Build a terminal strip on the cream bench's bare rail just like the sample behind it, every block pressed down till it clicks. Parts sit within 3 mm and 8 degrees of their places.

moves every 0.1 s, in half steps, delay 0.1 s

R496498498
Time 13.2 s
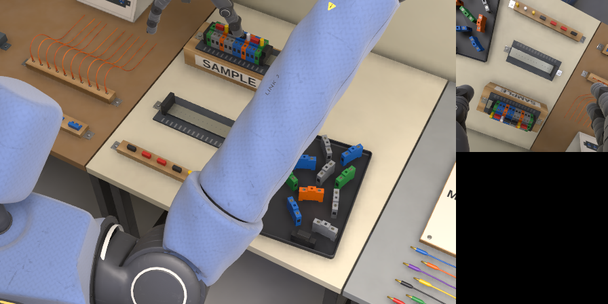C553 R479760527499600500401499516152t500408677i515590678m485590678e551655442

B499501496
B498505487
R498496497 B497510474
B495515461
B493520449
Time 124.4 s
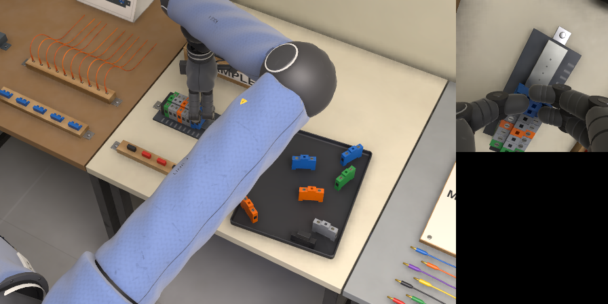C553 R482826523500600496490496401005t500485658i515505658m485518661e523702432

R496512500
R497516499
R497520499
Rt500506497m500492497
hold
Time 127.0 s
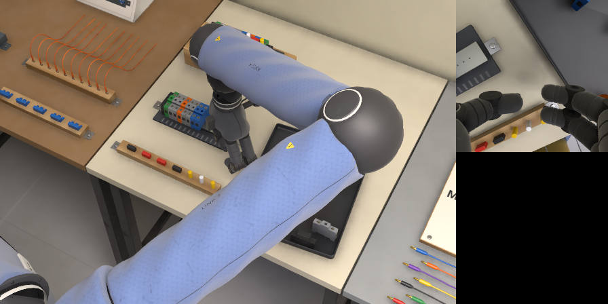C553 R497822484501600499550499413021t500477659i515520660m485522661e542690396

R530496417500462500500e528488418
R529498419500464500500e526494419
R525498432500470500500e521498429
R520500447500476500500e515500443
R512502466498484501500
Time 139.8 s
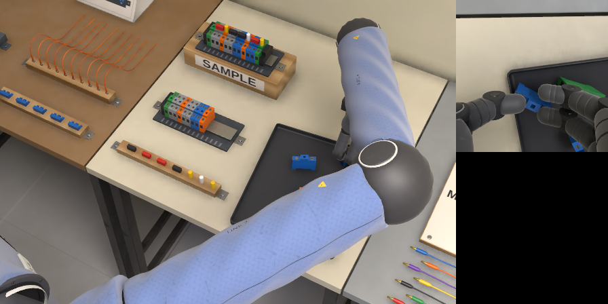C553 R569828492500600500443500418013t500482658i515516660m485517660e552707388

Rt500498500i500495500
Ri500495500m500501500
Rt500498501i500495500
Rt500501500i500500499m500499500
Rt500504499i500500498m500498499
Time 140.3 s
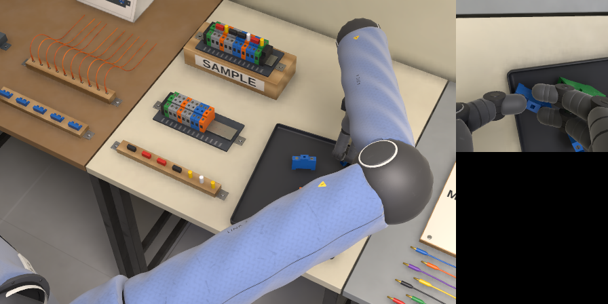C553 R569828492500600500443500418009t500482657i515508660m485517659e552708388

Rt500506498i500499498m500496499
hold
R497496499i500498499
R497492499t500505498m500494498
R497484499i500498500e494490506
R496476500t500505498e495488503
R494456502e494482502
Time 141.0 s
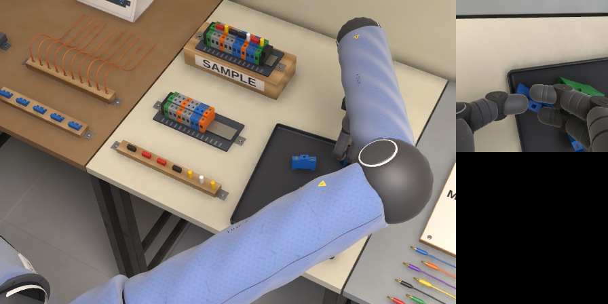C553 R569827492500600500443500418006t500484658i515506658m485518660e552706388

R493436500e490472499
R477428508500496500500t500505498i500499500m500492497
R452436514500492500500
R425462524498488501500
R408482531498484501500
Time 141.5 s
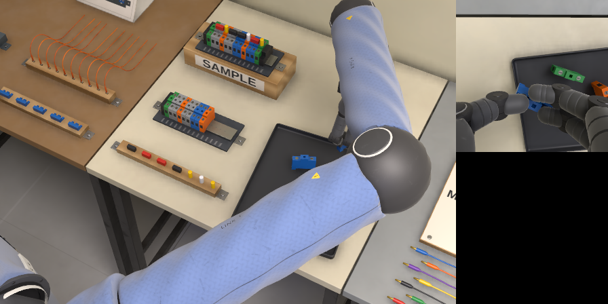C553 R564813494500600500446500416004t500485659i515505658m485518660e549698388

R397496536497482499500t500506497i500499500m500491497
R392498536498482501500
R391498534498482501500e475494547
R391498534498480501500e473492546
R392496536500480500500e472494549
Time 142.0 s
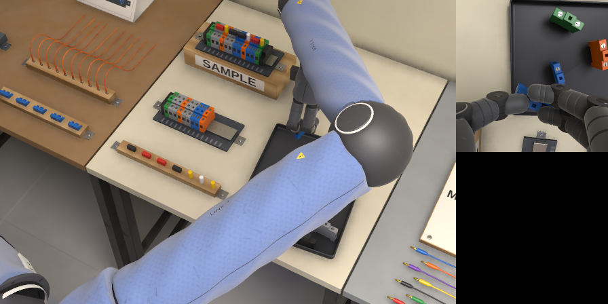C553 R538812502500600499459499409004t500485659i515504658m485518661e544695397

R392496536501482502500t500507496i500499500m500490495e473500551
R392496536499482503500e470500553
R394498535499482503500e466502555
R394508535498482501500e466506555
R396520534500482500500e467514559
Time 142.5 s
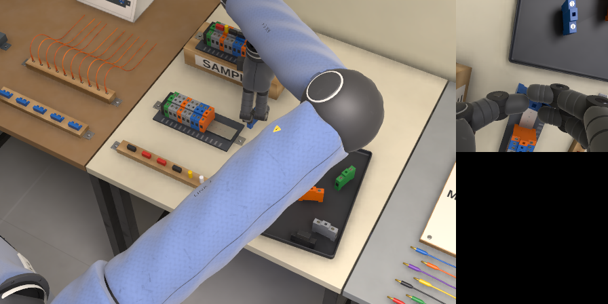C553 R514811511500600499474498404003t500485659i515503658m485518661e535692410

R405536530501484502500e471524559
R424550525501486502500
R449546516501490502500
R472530508
R491512501
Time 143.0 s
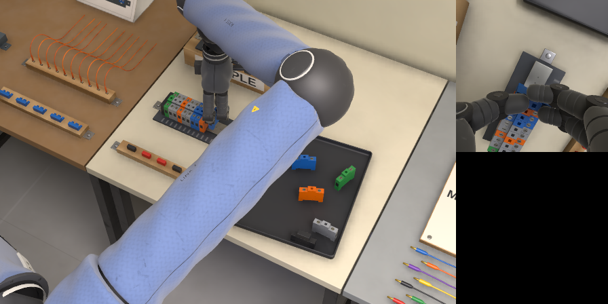C553 R490821519499600498488498401003t500485659i515503658m485518661e528697424

R497502499
hold
hold
R492500505496500498500
R488504508493500497500
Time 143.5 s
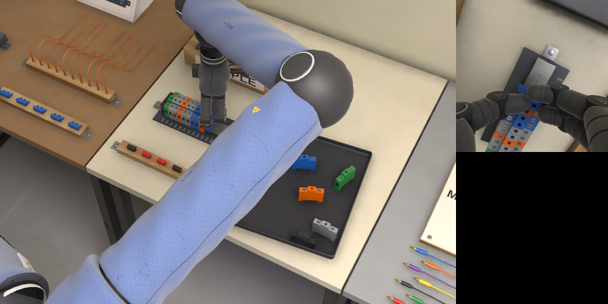C553 R489823519499600499489499401003t500485659i515503658m485518661e528699424

R488508508
R495510503
R497510499
R497510499
R496512500
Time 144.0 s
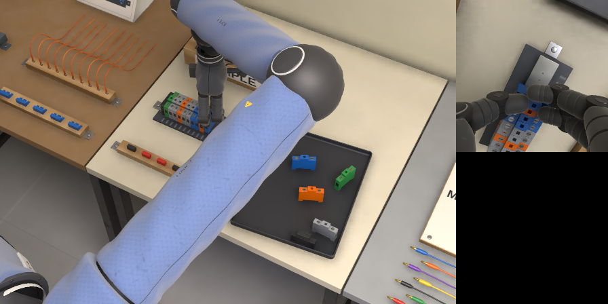C553 R487826520500600496489496401003t500485659i515503658m485518661e525700428

R497514502
R497516499t500506497
R497518499
R497518499
R497516499t500506498m500490498
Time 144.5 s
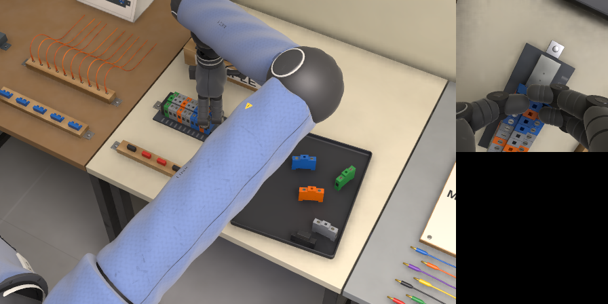C553 R487827520500600496488496401003t500485658i515503658m485519660e526701429

R497508499
R497500499
R497494499
R497490499
hold
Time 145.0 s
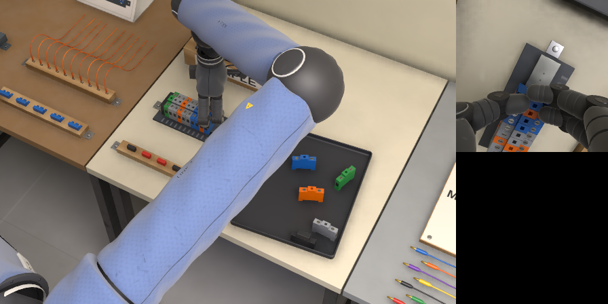C553 R487826520500600496489496401003t500486659i515503658m485519662e526701429

R497492499
hold
Rt500507496i500499500m500489495
Rt500505497m500492496
R497484499t500502499m500497499
R499476498t500499500i500501500m500501500
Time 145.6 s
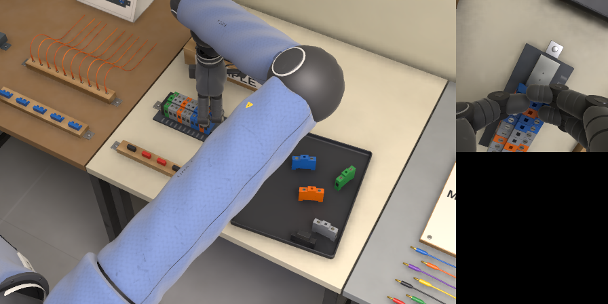C553 R487826520500600496488496401002t500486660i515502658m485519663e525700428

R509474492500506500500t500498500i500503500m500503500
R521482484499514498500t500492500i500514501m500507499
R536490474499524498500t500492499i500517501m500506498
R549496466502532499500i500514502m500501498
R559498459502536499500m500498499e543510449
